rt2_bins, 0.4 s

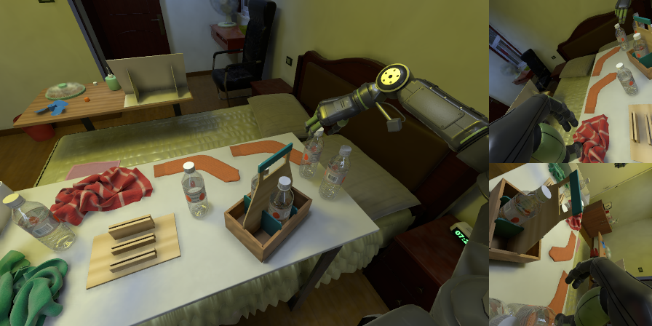R 533 -442 1059, 42 -10 -90, 25 97 0, 48, tips 15 15 125, 24 78 125, 6 79 125, -10 40 66, -21 39 60. L 563 340 1219, 9 -9 -99, -62 78 -12, 23, tips 15 -28 124, 24 -65 126, 6 -66 126, -10 -41 66, -22 -39 59. Base. Camera 101 -29 1434, 69 -25 -68, -34 -94 0

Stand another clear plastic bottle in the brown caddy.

0 171 105 123 129 128 89 126 128 128 128 128 128 128 128 128 128 128 128 128 128 128 128 128 128 128 128 128 128 194 128 128 128 128 128 128 128 128 128 128 128 128 128 128 128 128 128 128
